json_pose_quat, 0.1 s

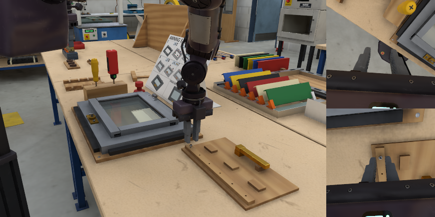R 309 -402 52, 0 0 -100, 87 -49 0, 18. L 385 245 267, 0 1 -100, -1 -100 -1, 40. Base. Camera -361 -764 452, 76 53 -37, 57 -82 0
{"right": {"position": [0.309, -0.402, 0.052], "rotation": [0.003, -0.863, -0.505, 0.001], "gripper": 0.018}, "left": {"position": [0.385, 0.245, 0.267], "rotation": [0.003, -1.000, 0.005, 0.002], "gripper": 0.040}, "base": [0.000, 0.000, 0.000]}

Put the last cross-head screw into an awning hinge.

{"right": {"position": [0.309, -0.401, 0.046], "rotation": [0.001, -0.864, -0.504, -0.001]}, "left": {"position": [0.384, 0.245, 0.268], "rotation": [0.002, -1.000, 0.005, 0.001]}}
